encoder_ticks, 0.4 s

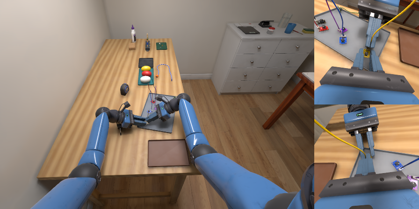R joints 4 36 59 57 -95 91, 642 -64 39, 1 84 -54, 100 0 1, 1. L joints -6 37 53 60 -83 93, 646 -34 23, 3 -87 -50, -100 -3 0, 21. Torso joints 580. Camera 109 -15 707, 69 -13 -72, -18 -98 0
2090,2455,2718,2701,965,3088,1,1983,2463,2651,2729,1100,3111,21,580

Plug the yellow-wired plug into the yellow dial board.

2090,2456,2710,2700,968,3084,0,1983,2465,2649,2729,1100,3110,0,580
